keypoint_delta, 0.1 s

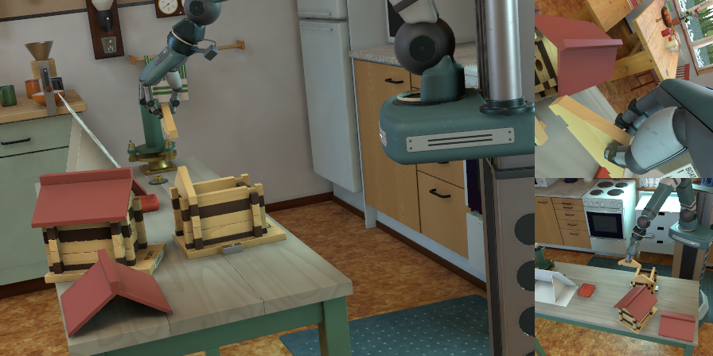R -248 261 1729, -2 93 36, -97 7 -21, 11, tips 16 33 124, 24 59 126, 6 60 125. Base. Camera 550, -3 24 97, 99 11 0

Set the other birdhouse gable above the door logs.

R560498486496501498518501502t501514496i499493498m500494497 B500500500
